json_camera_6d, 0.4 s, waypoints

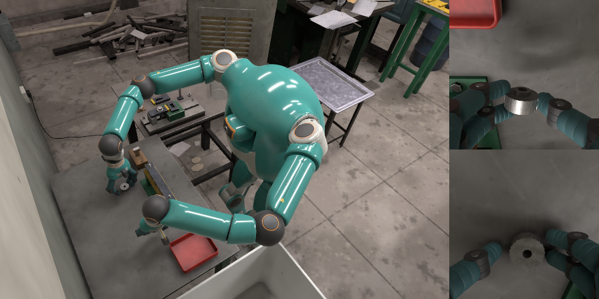R -379 141 1214, -5 66 75, 61 -58 54, 42, tips 0 -30 145, 12 29 147, -12 29 147. L -234 260 1059, -22 44 87, -85 34 -39, 20, tips 0 19 145, 12 -21 147, -12 -16 145. Base. Camera 1033, 5 -67 -74
{"right": {"position": [-0.379, 0.141, 1.214], "rotation": [-0.792, -0.484, 0.372, 0.608, -0.577, 0.545], "gripper": 0.042, "thumb": [0.000, -0.030, 0.145], "index": [0.012, 0.029, 0.147], "middle": [-0.012, 0.029, 0.147]}, "left": {"position": [-0.234, 0.260, 1.059], "rotation": [0.471, 0.829, -0.302, -0.855, 0.343, -0.389], "gripper": 0.020, "thumb": [0.000, 0.019, 0.145], "index": [0.012, -0.021, 0.147], "middle": [-0.012, -0.016, 0.145]}, "base": [0.000, 0.000, 0.000]}

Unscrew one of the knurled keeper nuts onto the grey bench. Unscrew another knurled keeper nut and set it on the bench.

{"right": {"position": [-0.379, 0.141, 1.215], "rotation": [-0.792, -0.484, 0.372, 0.608, -0.578, 0.544], "gripper": 0.042, "thumb": [0.000, -0.029, 0.146], "index": [0.012, 0.029, 0.147], "middle": [-0.012, 0.030, 0.147]}, "left": {"position": [-0.263, 0.272, 1.073], "rotation": [0.373, 0.924, 0.081, -0.833, 0.372, -0.409], "gripper": 0.006, "thumb": [0.000, 0.005, 0.140], "index": [0.012, -0.005, 0.142], "middle": [-0.012, -0.011, 0.144]}, "base": [0.000, 0.000, 0.000]}
